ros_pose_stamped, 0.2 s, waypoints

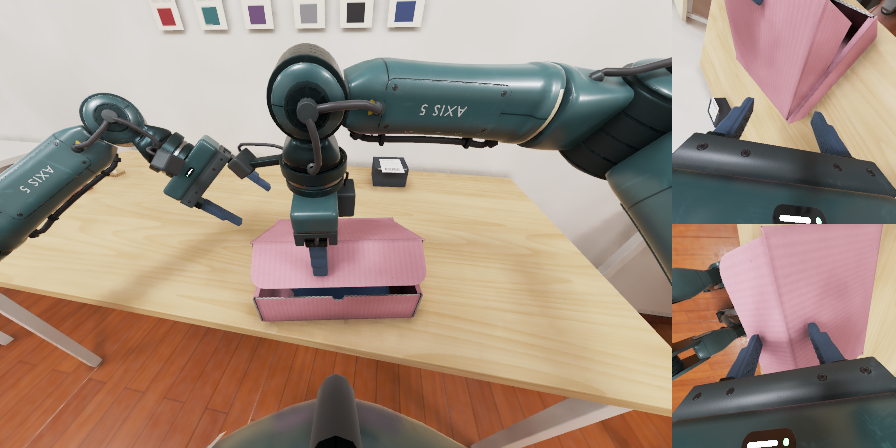R 361 23 951, 14 0 -99, 99 3 14, 65. L 481 166 954, 15 -67 -73, -30 67 -68, 80. Base. Head 0 38. Camera 116 0 1187, 79 0 -62, 0 -100 0
right_pose: {position: {x: 0.3608, y: 0.0230, z: 0.9507}, orientation: {x: 0.694, y: 0.716, z: 0.049, w: 0.051}}
right_gripper: {position: 0.0651}
left_pose: {position: {x: 0.4809, y: 0.1661, z: 0.9540}, orientation: {x: -0.171, y: 0.914, z: -0.367, w: 0.012}}
left_gripper: {position: 0.0804}
base: {forward: 0.0000, left: 0.0000, turn_left: 0.000}
head: {pan: -0.001, tilt: 0.663}

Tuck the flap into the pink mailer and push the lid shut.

right_pose: {position: {x: 0.3609, y: 0.0230, z: 0.9509}, orientation: {x: 0.694, y: 0.716, z: 0.049, w: 0.050}}
right_gripper: {position: 0.0649}
left_pose: {position: {x: 0.5309, y: 0.1561, z: 0.9540}, orientation: {x: -0.121, y: 0.962, z: -0.246, w: 0.007}}
left_gripper: {position: 0.0903}
base: {forward: -0.0004, left: 0.0000, turn_left: 0.000}
head: {pan: -0.001, tilt: 0.666}
